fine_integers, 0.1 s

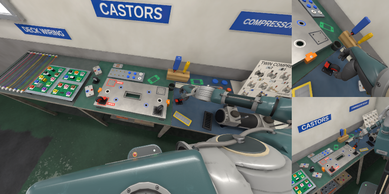R 441 -347 100, 0 0 -100, 100 -2 0, 48, tips 15 15 124, 24 78 126, 7 78 125, -10 40 66, -21 40 59. Base. Head -10 60. Camera 137 -18 719, 48 -8 -87, -17 -98 0
44060,-34703,10004,-22465,-21931,-42,4792,1492,1534,12446,2399,7847,12558,661,7805,12512,-956,4031,6604,-2120,3952,5909,0,0,0,-1751,10459

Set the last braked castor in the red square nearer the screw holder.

44153,-34997,9885,-22571,-21861,60,4784,1496,1517,12446,2395,7806,12489,658,7811,12508,-957,4033,6586,-2181,3955,5825,-18,-16,4,-1732,10445
